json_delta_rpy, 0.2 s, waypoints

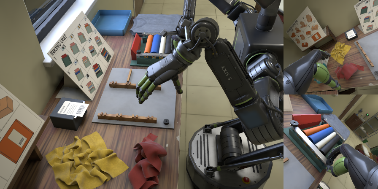R 375 -140 90, 1 0 -100, 28 -96 0, 17, tips 14 30 124, 24 62 125, 6 62 125, -10 42 56, -22 42 51. L 400 447 329, 1 0 -100, -97 -25 -1, 96, tips 15 12 123, 21 -106 124, 4 -106 125, -13 -107 122, -28 -104 102. Base. Camera 347 999 829, 14 -72 -67, -99 -15 -5

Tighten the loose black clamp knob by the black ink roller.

{"right": {"position": {"x": 0.1, "y": 0.3, "z": 1.1}, "rotation": {"roll": 0.1, "pitch": 0.2, "yaw": 1.2}, "grip": 0.03, "thumb": {"thumb_x": 0.0, "thumb_y": 2.0, "thumb_z": -0.5}, "index": {"index_x": -0.5, "index_y": -0.5, "index_z": -0.5}, "middle": {"middle_x": 0.0, "middle_y": -1.0, "middle_z": -0.5}, "ring": {"ring_x": -0.5, "ring_y": -0.4, "ring_z": 0.4}, "little": {"little_x": 0.7, "little_y": -0.5, "little_z": 0.4}}, "left": {"position": {"x": -0.1, "y": 0.2, "z": 0.0}}}
